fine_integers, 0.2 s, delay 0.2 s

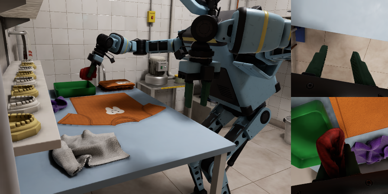R 675 -342 890, 46 0 -89, 1 100 0, 17. L 480 399 934, 0 0 -100, -100 0 0, 44. Base. Camera 864 908 1129, -38 -88 -28, -92 39 3
67511,-34205,88996,114,26626,-29,1700,47951,39889,93446,22213,-22209,57,4402,0,0,0

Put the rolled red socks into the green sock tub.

67519,-34174,89012,92,26624,-34,1522,47953,39925,93430,22221,-22212,39,4402,1247,-6581,278
